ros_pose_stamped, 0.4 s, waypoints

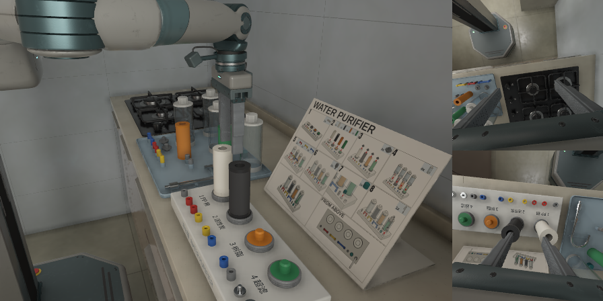R 530 -491 223, 0 0 -100, 5 100 0, 68. L 381 414 452, 0 0 -100, 0 100 0, 128. Base. Camera 239 -1180 532, 34 85 -40, 93 -38 -1
right_pose: {position: {x: 0.5297, y: -0.4910, z: 0.2226}, orientation: {x: 0.026, y: 1.000, z: -0.001, w: 0.002}}
right_gripper: {position: 0.0682}
left_pose: {position: {x: 0.3808, y: 0.4139, z: 0.4519}, orientation: {x: 0.001, y: -1.000, z: -0.001, w: 0.001}}
left_gripper: {position: 0.1280}
base: {forward: 0.0000, left: 0.0000, turn_left: 0.000}

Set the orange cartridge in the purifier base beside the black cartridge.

right_pose: {position: {x: 0.5287, y: -0.3258, z: 0.2187}, orientation: {x: 0.088, y: 0.996, z: 0.000, w: 0.000}}
left_pose: {position: {x: 0.3811, y: 0.4144, z: 0.4519}, orientation: {x: 0.001, y: -1.000, z: 0.000, w: 0.000}}
base: {forward: 0.0001, left: 0.0001, turn_left: 0.000}
